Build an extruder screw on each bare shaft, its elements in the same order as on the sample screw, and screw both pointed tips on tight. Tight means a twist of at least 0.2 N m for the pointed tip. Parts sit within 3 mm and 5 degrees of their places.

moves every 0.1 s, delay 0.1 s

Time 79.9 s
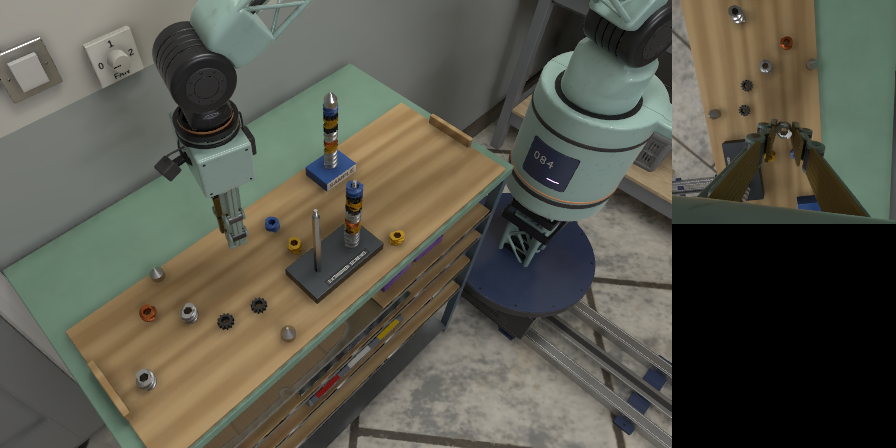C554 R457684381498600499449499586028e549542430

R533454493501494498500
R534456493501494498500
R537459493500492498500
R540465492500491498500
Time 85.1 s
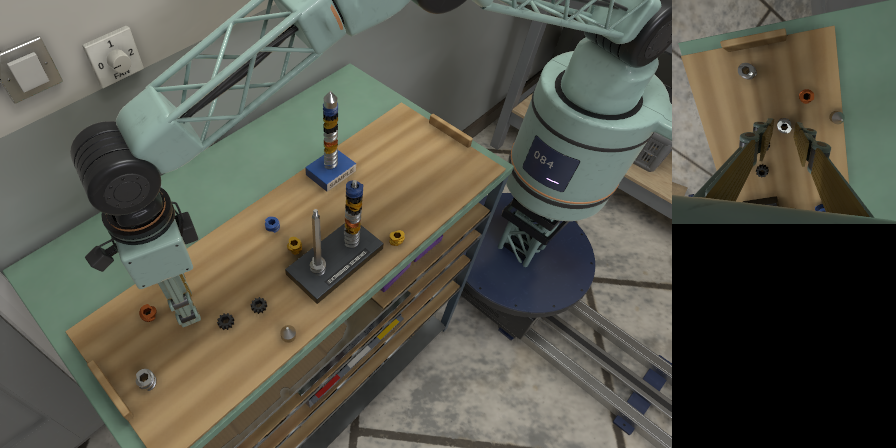C554 R436703352500600500456500590042e531580411

R500509500
hold
hold
R500499500500500500480
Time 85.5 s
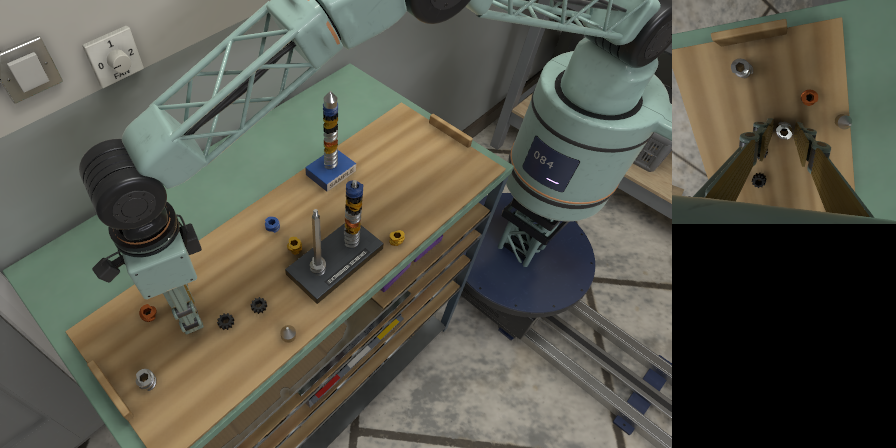C554 R436708352500600500456500590041e530582410

hold
hold
hold
hold
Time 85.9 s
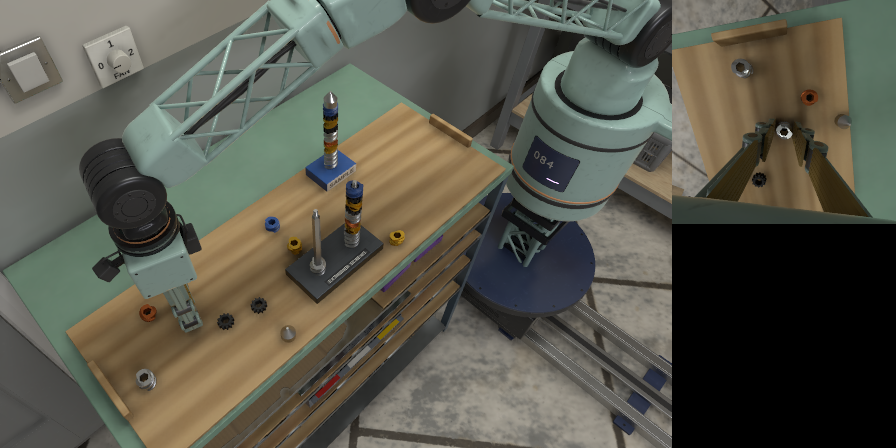C554 R436708352500600500456500590029e530582410

hold
R500498500500500500492
R501490500
R504479502
R514467506500498500500
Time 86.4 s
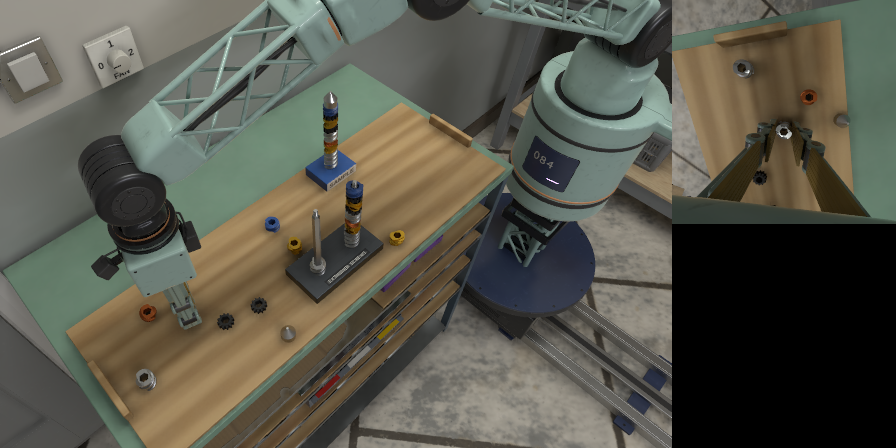C554 R436705352500600500456500590028e530581410

R525461509500496500500
R532457512500494500500
R534458513501494499500
R535459514502494498500
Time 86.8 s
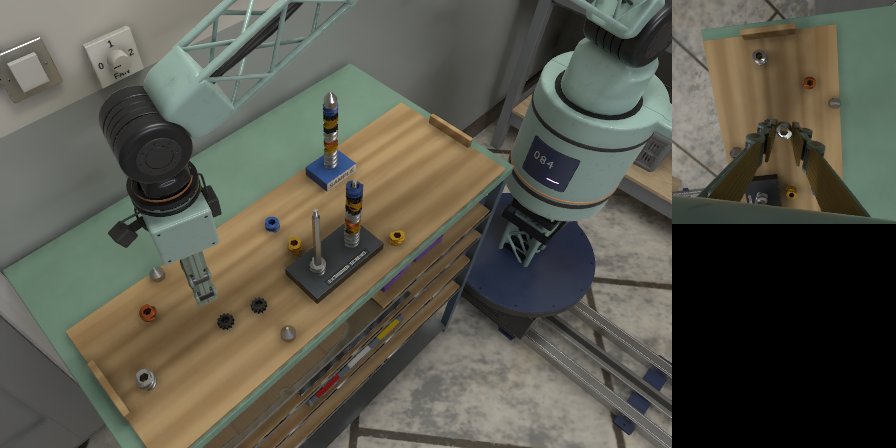C554 R447689356498600499450500587028e539563415

R535459513502494498500
R536459513501495497500
R536460513501495497500
R536461514501495497500
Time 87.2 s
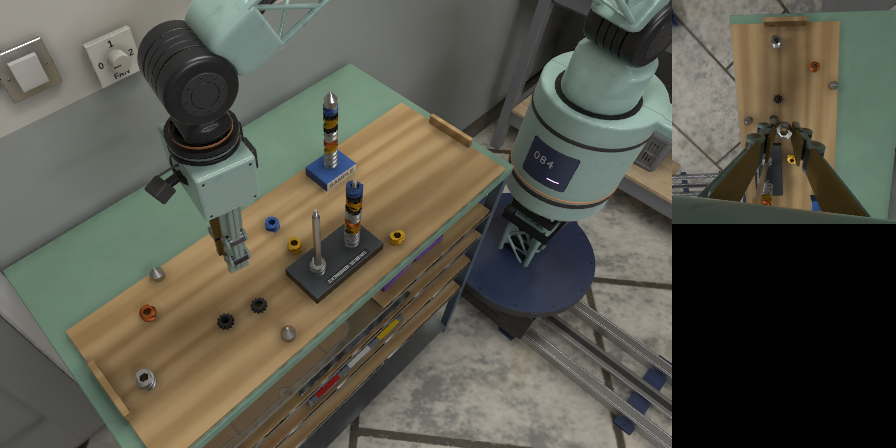C554 R462672362498600499443500582028e553544421

R538463514502494498500
R541468515502493498500
R543474516501493498500
R541485516501494498500
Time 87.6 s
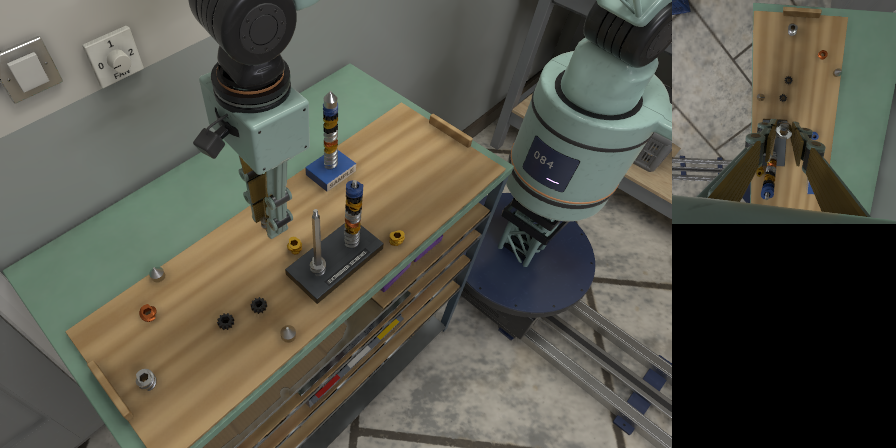C554 R478658368498600499436499577028e567528428

R538495514501495497500
R528502510
R518502507501498498500
R508502503
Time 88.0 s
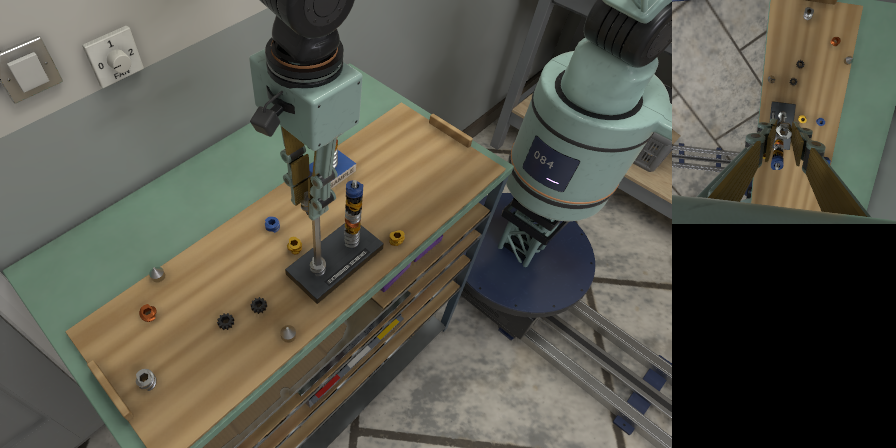C554 R492655373499600499431500573028e579518434

hold
R499500499501500499500
hold
hold
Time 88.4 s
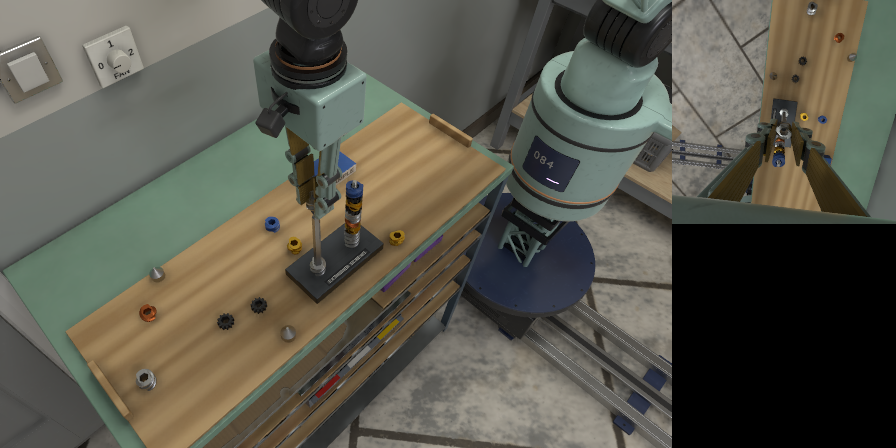C554 R493656374500600500431500572028e580517434

R500506500500499500500
R500512500500498500500
R499517500
R500517501
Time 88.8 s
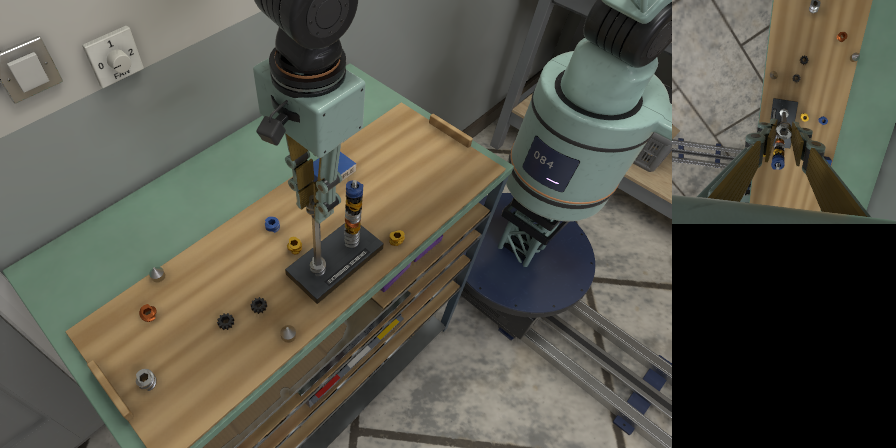C554 R493659374500600500429500571028e579518434

R500523500
R500531500
R500540500
R500545500
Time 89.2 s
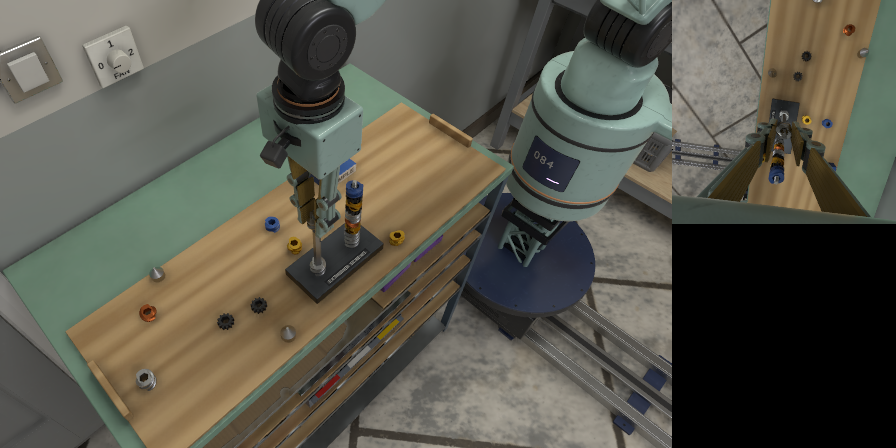C554 R493670374500600501429500571028e575521431

R500545500499499501500
R500542500
R500535500
R500528500
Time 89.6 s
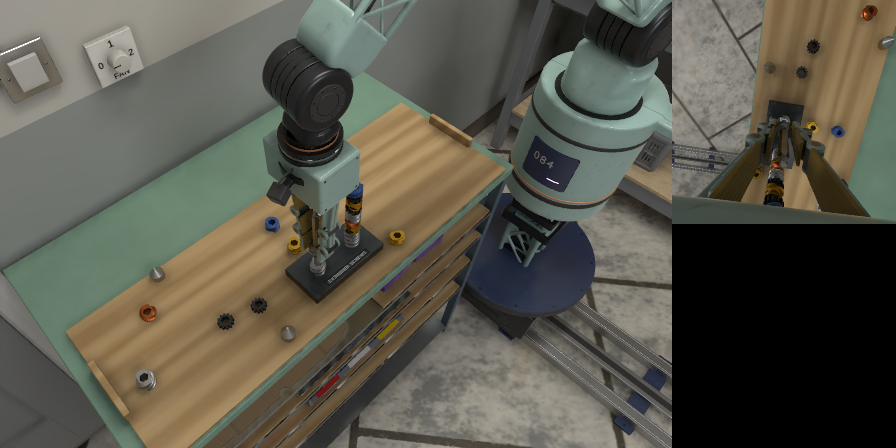C554 R493689374500600500429500570028e568528426

R500518500
R500512500500499500513
R500506500
hold
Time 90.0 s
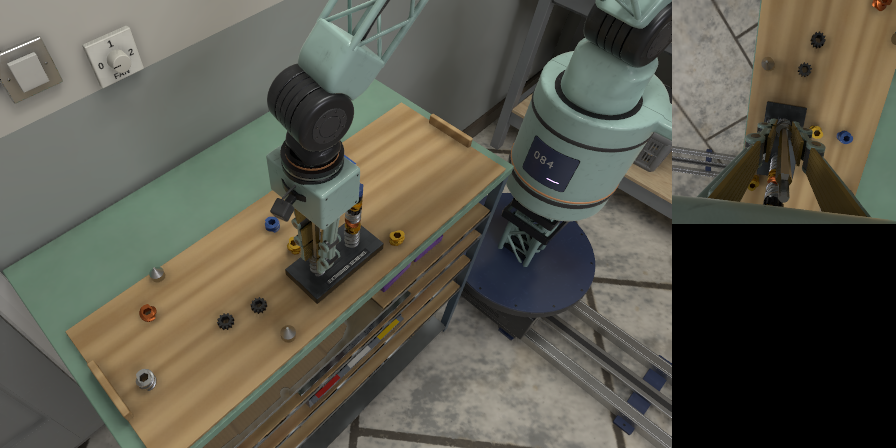C554 R493696374500600500428500570028e565532424

hold
hold
hold
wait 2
R494498494
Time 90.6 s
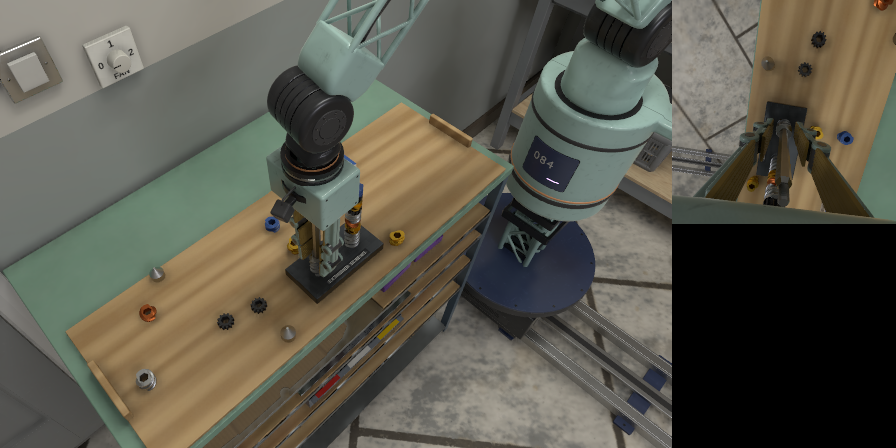C554 R493697374500600500428500570041e564532424

R485495487
R473494482500496500500
R465495485500490500500
R460499497500480500500
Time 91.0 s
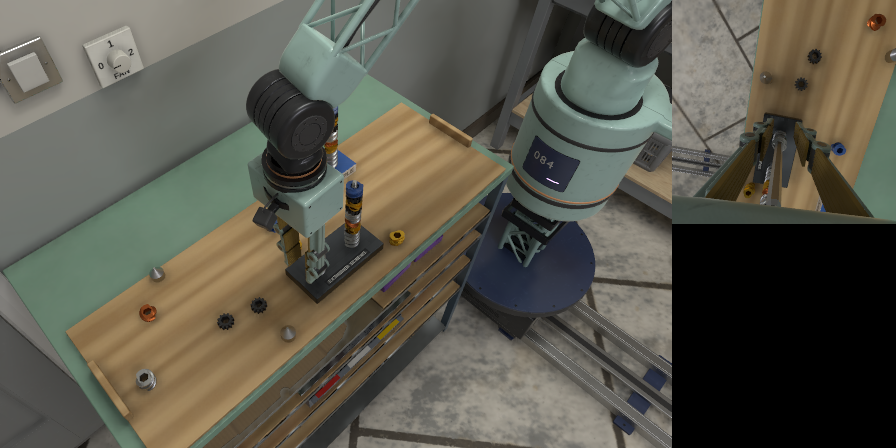C554 R485694368500600500425500567042e562535422

R460503511500471500500
R469504520499466501500
R481505524499464501500
R499505528499464501500
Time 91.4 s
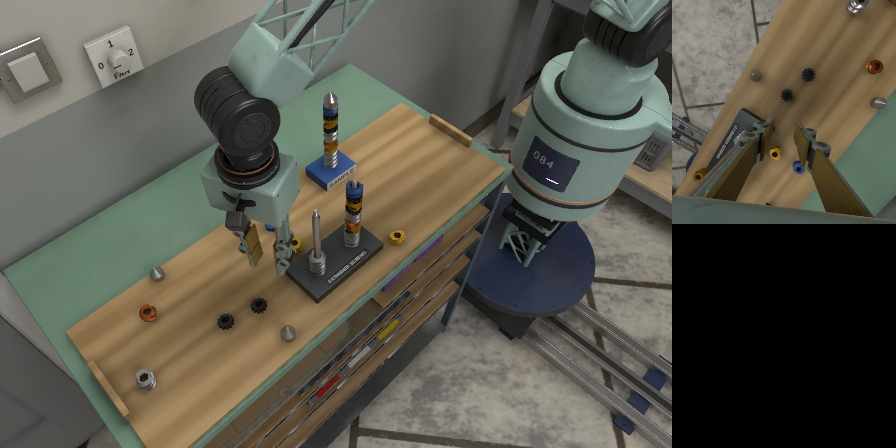C554 R471695373501600500404501530042e552543423

R512506530499465501500
R522504529500469501500
R525502526500476501500
R521502519501483500500
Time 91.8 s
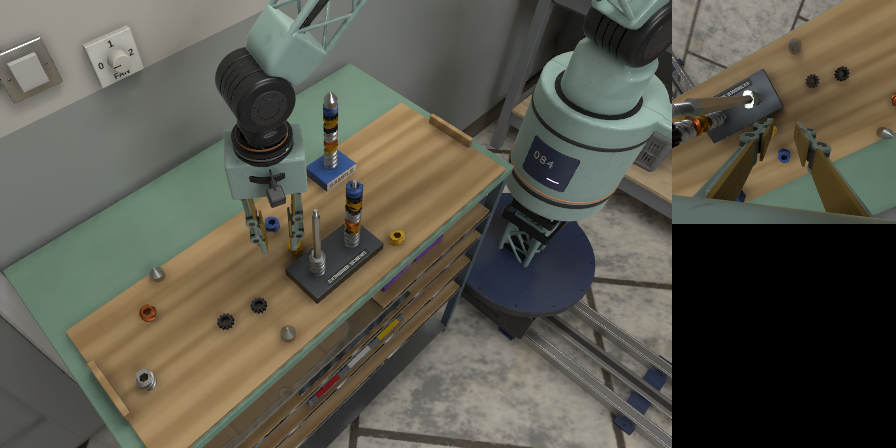C554 R476698385500600499402500481041e554538429

R513501512501489500500
R506501504501495499500
hold
hold
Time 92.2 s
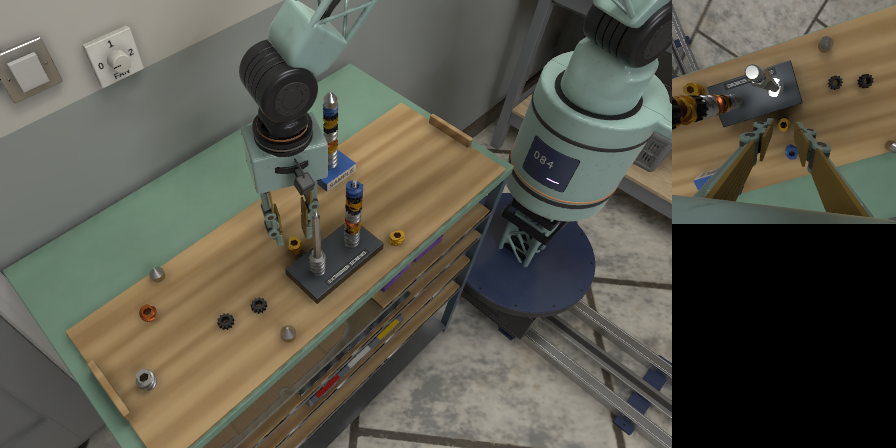C554 R481698390499600499405499468042e557533432

hold
R500512500
R500523500
R500526500500501500500
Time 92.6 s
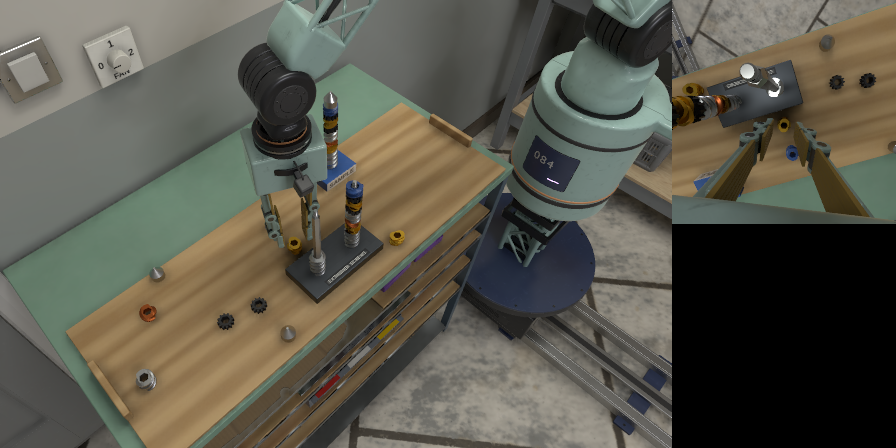C554 R481701389500600500405500468042e556534432

R501519500500501500480
R501509500
hold
hold
